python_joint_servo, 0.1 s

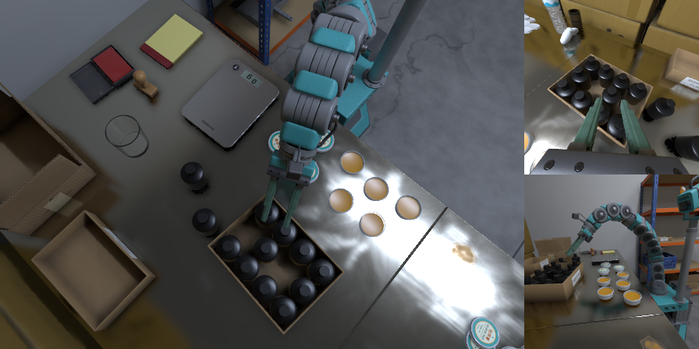R joints 23 5 -20 8 -128 -25 -7, 672 274 936, 66 29 -70, 41 -91 0, 34. Torso joints 212. Camera 793 341 1653, -23 -20 -95, -67 74 1
arm.servo_j([0.404, 0.082, -0.345, 0.135, -2.237, -0.439, -0.120])
arm.gripper.move(0.034)
torso.move(0.212)

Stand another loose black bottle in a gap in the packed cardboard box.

arm.servo_j([0.428, 0.060, -0.337, 0.172, -2.230, -0.420, -0.170])
arm.gripper.move(0.050)
